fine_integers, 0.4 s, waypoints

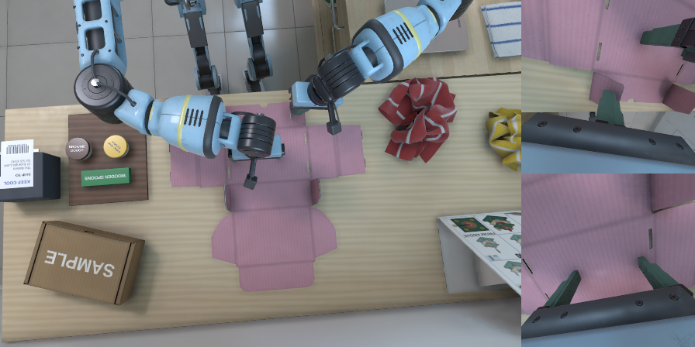R 549 1 15, 2 0 -100, -13 -99 0, 104. L 461 129 52, -4 -26 -97, -14 -96 26, 0. Base. Camera 694 -34 860, -12 4 -99, 21 98 2
54901,87,1472,31337,-2097,240,10354,46143,12942,5248,28738,-2053,-294,0,0,0,0

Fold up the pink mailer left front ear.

54899,95,-614,31302,-2085,123,10435,46360,13148,5432,28797,-2067,-282,0,4,-9,-4
